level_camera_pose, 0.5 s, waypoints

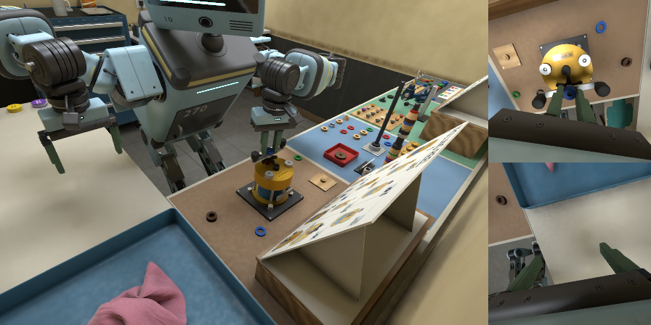R -320 368 475, 0 100 0, -75 0 -66, 110. L 97 414 611, 0 100 0, -96 0 -27, 23. Base. Camera 577, 4 61 79, 100 -6 0
R420592369500600500425500434110 L524604403500600500404500473023 B500500500

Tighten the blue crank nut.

L524604403499600501405499532014
